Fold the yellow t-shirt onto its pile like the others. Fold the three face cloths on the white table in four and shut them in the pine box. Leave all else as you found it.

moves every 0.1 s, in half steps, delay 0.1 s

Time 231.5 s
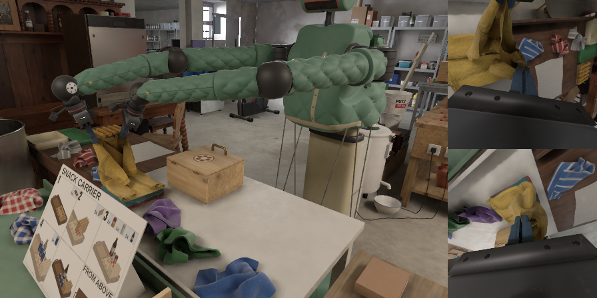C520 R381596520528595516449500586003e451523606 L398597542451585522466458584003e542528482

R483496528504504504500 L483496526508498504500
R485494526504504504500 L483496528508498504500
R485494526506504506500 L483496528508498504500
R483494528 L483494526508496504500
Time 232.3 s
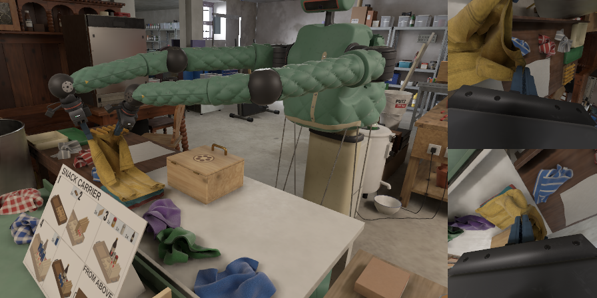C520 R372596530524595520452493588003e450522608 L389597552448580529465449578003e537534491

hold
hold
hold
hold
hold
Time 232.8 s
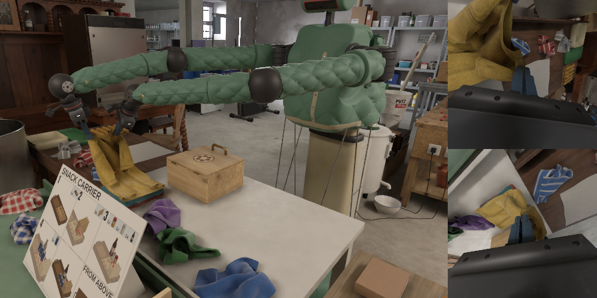C520 R372596530524595520452493588003e450522608 L389597552447580529465449578003e537533491

hold
R522504502 L516500496500498498500
R536512501502498500500 L528508491502498496500
R538514501502498498500 L534510491502496498500
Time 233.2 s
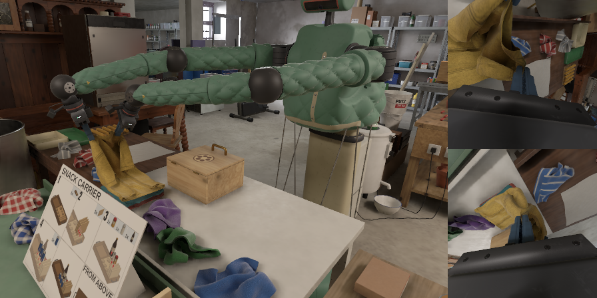C520 R375597530524595521452493588003e450522610 L391598551448581529464449578003e537533490

R538514497 L534510491502496498500
R536512489500498500500 L534508485502496496500
R534510481 L536508481502494494500
R532508477502498502500 L536506479504494494500e508512490
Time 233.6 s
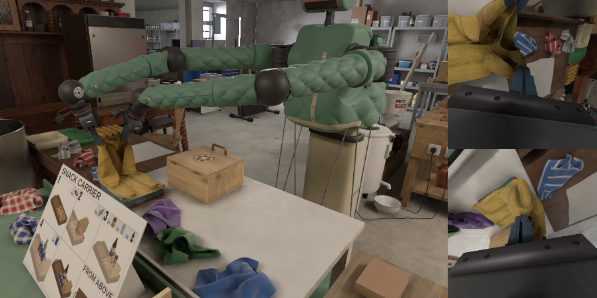C520 R382601528524595522450493587003e448523615 L398601549449581528460449576003e541533484

R532506477502496502500e515518448 L536506479504494494500e506512492
R534506477 L536506481504494494500
R532506479502498502500 L534506481504494494500
R532510479502498502500 L534508483504494494500
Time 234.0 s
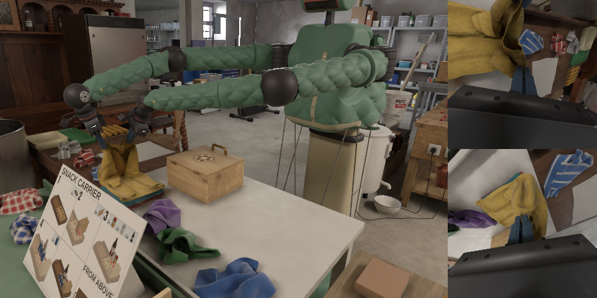C520 R388603523523595523449491586003e449522613 L405603544452583528454449572003e545532477

R530512475502496502500 L534510483504494494500
R528512475502496502500 L536512483504496494500
R528512477502498502500 L534512483504496494500
R530512477502498502500 L536512483506496494500e508522492
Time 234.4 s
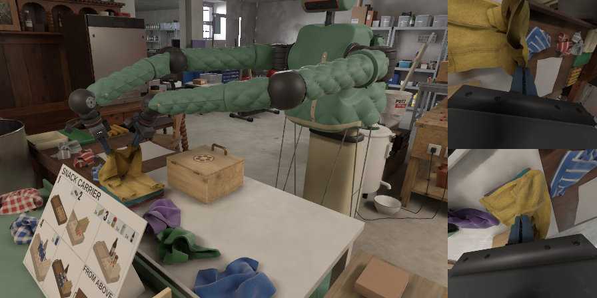C520 R394606518521594525447489584003e450524610 L412607540454584529449449569003e550533472

R530510475502498504500 L534512485506496494500
R530510475502496504500 L536512483504494494500
R530512475 L536514483504494494500
R528514477502498502500 L532516483506496494500
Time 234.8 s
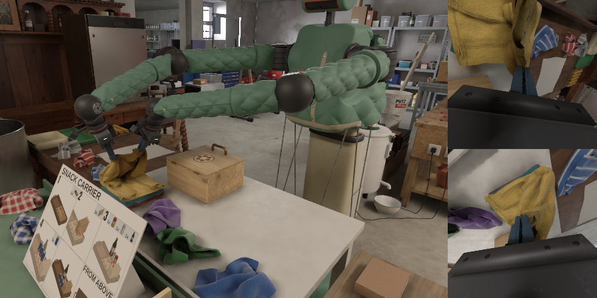C520 R400610512518594527445487583003e451525606 L419610537457585530444449565003e554534467

R524518480504498502500 L528518485506496494500
R522522482504496502500 L526520487504496494500
R522524484502496504500 L524522486504498494500
R524526482 L526526487504498494500e508532500
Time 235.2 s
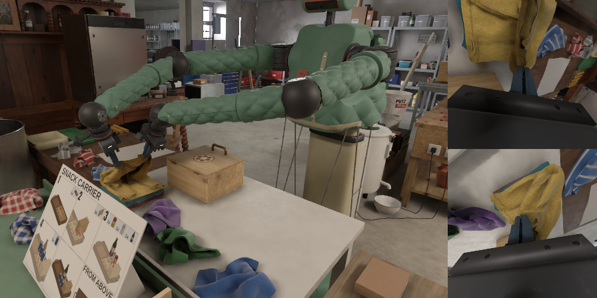C520 R404615507516594530444484581003e453527601 L424615533460586532439449561003e558538463

R524526482502498502500 L526526487504496496500e506528500
R522524484504496502500 L524522488504496496500e508532500
R522524484502496504500 L526524485504496494500e508532500
R522526482502496504500 L524526486504498494500e508536502
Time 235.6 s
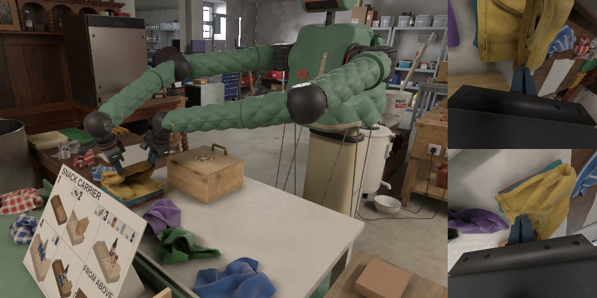C520 R408621503514594532442482580003e455530597 L429621531463586534436450558003e561541460

R520526486 L520526490504498496500e502536506
R518528488504498504500 L518528492504498496500e502538508
R514530490504498504500 L514530492504498498500e498536510
R514532490504496504500 L514532492502498498500e500536510
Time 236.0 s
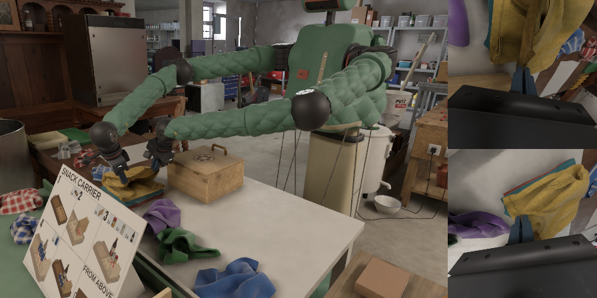C520 R412628500511593534441479578003e457534592 L433628528465587536433450555003e564545459

R512534494 L514532492502498498500e498540512
R514532492504498504500 L514532494504500498500e500540512
R514530492504498504500 L514530494502500498500e500538512
R510514494 L510514496e496528512
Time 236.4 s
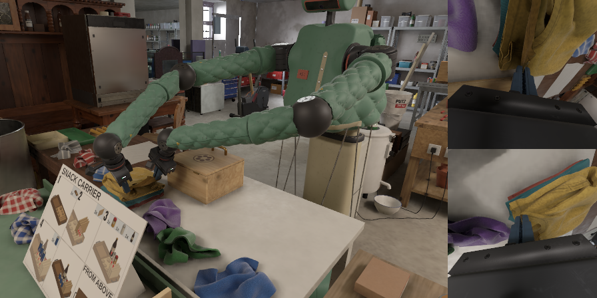C520 R414636498509593537440475576003e460539587 L435636526466586538432450554003e566550458

R506502500
hold
L502496502
R502496502
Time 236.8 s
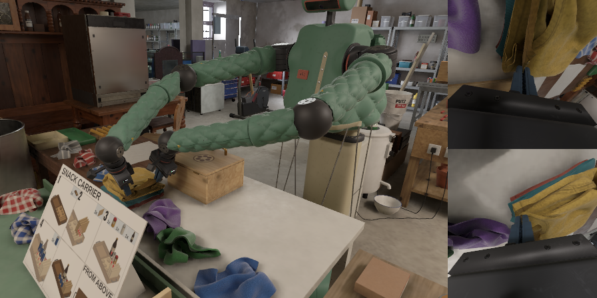C520 R415638498508593537440475576003e461540586 L436637526467587537432450554003e566551458

L504498500502500500500
R508500496502500502500 L506498496
R512502492 L510500494502500502500
R514502490502500504500 L512500494
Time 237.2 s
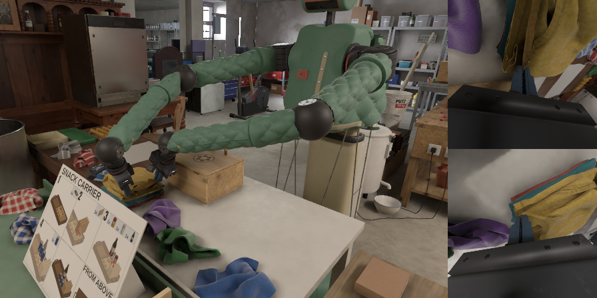C520 R415638497508592538440474576003e462540585 L436638525466586538432450553003e567552458

R514502492502500504500 L512502494502500502500
R514502492 L510500496502500502500
R512502492502500502500 L510500496502500502500
L508498498
